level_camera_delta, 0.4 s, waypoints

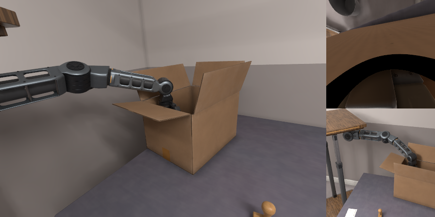R -7 366 741, 0 100 9, 71 -7 70, 44. Camera 1219, -3 33 94, 100 8 0

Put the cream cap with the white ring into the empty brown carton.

R498547502500499500498
